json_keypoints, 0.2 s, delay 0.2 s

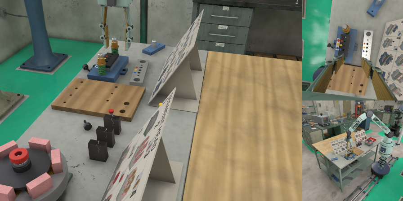R 748 -453 1014, -1 1 -100, 5 -100 -1, 76. Base. Camera -358 -855 1515, 81 18 -56, 23 -97 2
{"arm": {"points": [748.9, -454.3, 1134.1, 745.8, -405.0, 1014.6, 750.3, -501.2, 1013.7]}, "base": [0.0, 0.0, 0.000]}

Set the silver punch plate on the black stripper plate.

{"arm": {"points": [790.4, -513.4, 1063.7, 786.0, -465.3, 943.8, 794.6, -561.2, 943.6]}, "base": [0.0, -0.1, 0.000]}
